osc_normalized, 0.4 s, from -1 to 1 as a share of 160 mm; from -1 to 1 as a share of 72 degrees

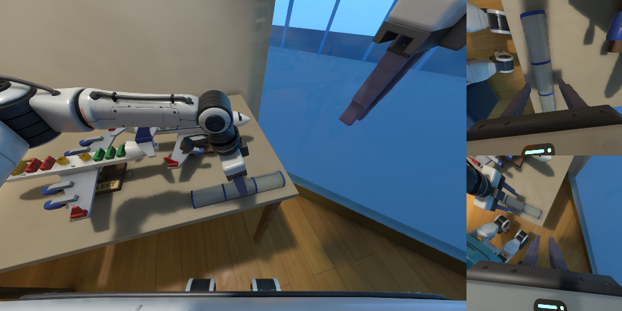R 402 -231 304, 8 5 -100, 51 -86 0, 23. L 410 -19 59, 5 -21 -98, 97 25 -1, 73. Base. Head 0 49. Camera 148 0 475, 66 0 -75, 0 -100 0

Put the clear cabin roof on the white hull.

[0.000, 0.000, 0.000, 0.000, 0.000, 0.000, 0.64, -0.003, 0.002, -0.183, 0.001, -0.007, 0.007, -0.15, 0.000, 0.000, 0.000, 0.000, 0.000]
